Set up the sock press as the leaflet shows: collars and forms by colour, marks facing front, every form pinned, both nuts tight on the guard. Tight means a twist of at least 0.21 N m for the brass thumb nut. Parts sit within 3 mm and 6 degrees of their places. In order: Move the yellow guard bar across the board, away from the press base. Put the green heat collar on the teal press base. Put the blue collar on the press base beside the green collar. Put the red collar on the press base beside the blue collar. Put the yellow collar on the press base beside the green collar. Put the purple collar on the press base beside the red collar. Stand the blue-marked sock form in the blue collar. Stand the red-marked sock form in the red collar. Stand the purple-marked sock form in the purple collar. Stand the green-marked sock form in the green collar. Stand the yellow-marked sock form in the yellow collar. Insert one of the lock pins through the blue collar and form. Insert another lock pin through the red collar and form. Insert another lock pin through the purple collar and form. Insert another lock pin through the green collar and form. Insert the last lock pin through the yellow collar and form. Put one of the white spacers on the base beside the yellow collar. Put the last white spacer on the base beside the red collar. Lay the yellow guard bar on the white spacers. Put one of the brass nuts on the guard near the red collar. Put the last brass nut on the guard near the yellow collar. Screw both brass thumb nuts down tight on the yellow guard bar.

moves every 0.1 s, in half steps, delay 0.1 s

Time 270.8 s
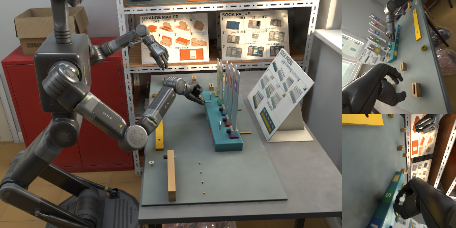C529 R536681612573568504496498600003t515532624i516558625m506544564r490542557l479539553e461674524 L486671702530595510447508585027t515474625i524432625m506432626r490460566l479461560e391655713

R541504513
R520500503
hold
hold
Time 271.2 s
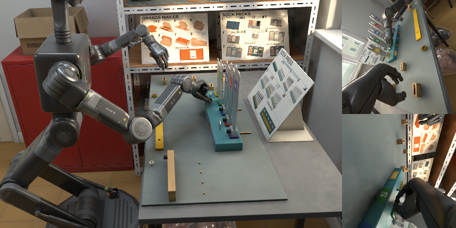C529 R542682615575566503496500600003t515532624i516558625m506544564r490542557l479539553e465670530 L486671702530595510447508585027t515474625i524432625m506432626r490460566l479461560e391655713

hold
hold
hold
L497496497
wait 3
R499498499500504497500
R501498499
R503498500501504496500
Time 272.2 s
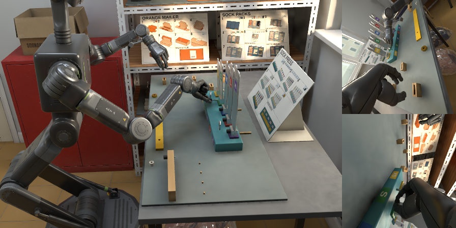C529 R543682615575566503497500600003t515532624i516557625m506544564r490542557l479539553e465670530 L486671702530595510447508585027t515474625i524432625m506432626r490460566l479461560e391655713

R504496499
R507498499
R510498499
hold
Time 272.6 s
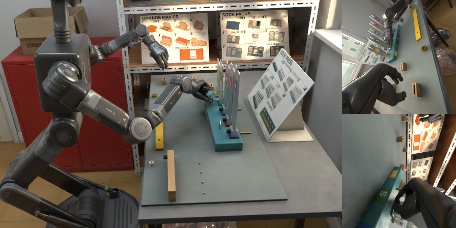C529 R544682615576564502499499600003t515532624i516557625m506544564r490542557l479539553e464670531 L486671702530595510447508585027t515474625i524432625m506432626r490460566l479461560e391655713

hold
hold
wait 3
R499496496
hold
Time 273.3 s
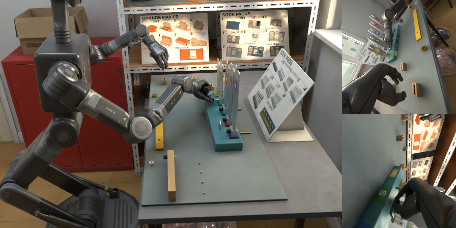C529 R545682615576564502498499600003t515532624i516557625m506544564r490542557l479539553e465670531 L486671702530595510447508585027t515474625i524432625m506432626r490460566l479461560e391655713

hold
hold
R501498499
R507498499
R516498499
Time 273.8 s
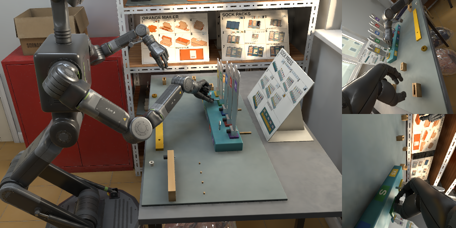C529 R545682615576564502498499600003t515532624i516558625m506544564r490542557l479539553e465670531 L486671702530595510447508585027t515474625i524432625m506432626r490460566l479461560e391655713

R521496499
R525496498
R525498498
R520498497
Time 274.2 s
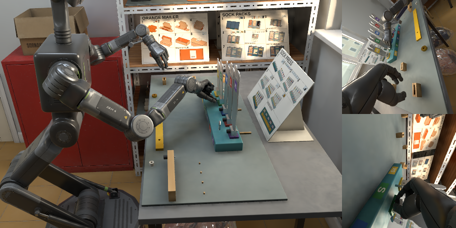C529 R549682615576565502498499600003t515532624i516558625m506544564r490542557l479539553e467668532 L486671702530595510447508585027t515474625i524432625m506432626r490460566l479461560e391655713

R510498499
hold
hold
R500498497500502500500t501507498i501492497l500499501
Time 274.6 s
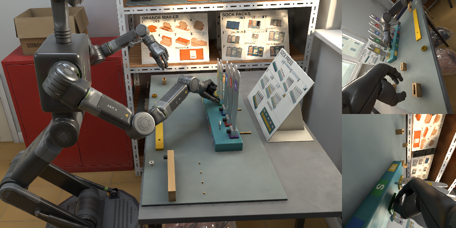C529 R551682615576565502498499600003t515532624i516558625m506544564r490542557l479539553e468666533 L486671702530595510447508585027t515474625i524432625m506432626r490460566l479461560e391655713

Rt500502499i500497499l500500501
Rt500499500i500501500l500501500
Rt500499500i500501500l500501500
Rt500498500i500502500
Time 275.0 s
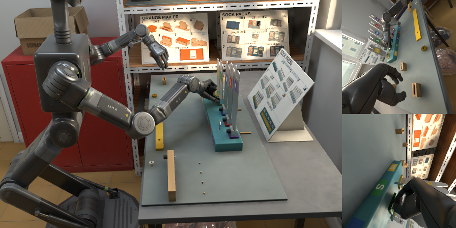C529 R551682615576565501499499600005t515531623i516559625m506544564r490542557l479539554e468666533 L486671702530595510447508585027t515474625i524432625m506432626r490460566l479461560e391655713

Rt500498500i500502500l501500500
R499496499t500494500i499507500m500500502r500500502l501500501
Rt500489501i499515500m500500504l501500502
R497496500t500489501i499518500r500499506
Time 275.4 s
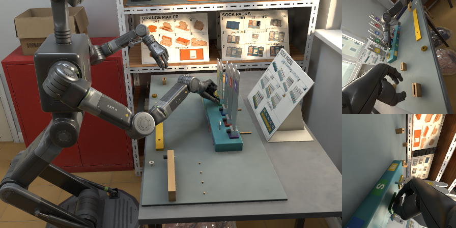C529 R552682615576565501499500600009t515529624i516562625m506544564r490542557l479539554e468666533 L486671702530595510447508585027t515474625i524432625m506432626r490460566l479461560e391655713

R493496498t500493500i499516499m500500507r500499504l500500503
R469488497i499513499m500500506l500500503
R442478489501498499500i500510499m500500505r500500502l500500503 L499498499
R421476456506496497500r500500502
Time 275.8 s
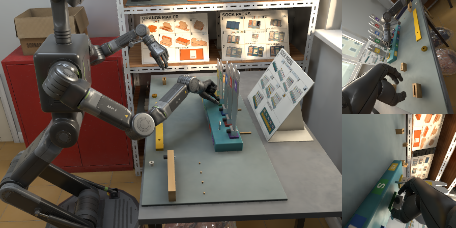C529 R550681614576565501499499600027t515518624i515577625m506543572r490541562l479539557e467667532 L486671702530595510448508585027t515474625i524432625m506432626r490460566l479461560e391655713

R415480418507494496500i500502500m500500501r500500502
R414488386510494496500t500500501i500494501r500500502l500500501
R414492377510494496500i500492501r500500502
R414500377510494496500
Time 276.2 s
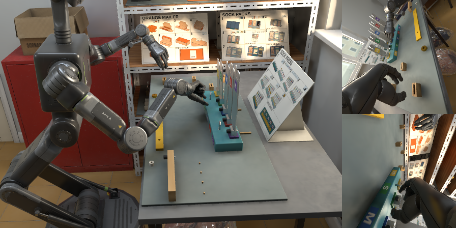C529 R535678602578562506496495600029t515518624i515582625m506543574r490541565l478539559e460674516 L486671702530595510447508585027t515474625i524432625m506432626r490460566l479461560e391655713

R415504379507496496500e410512370
R414506377507498496500e400500368
R415508376509500494500e390484367
R417512377509500494500e384462367
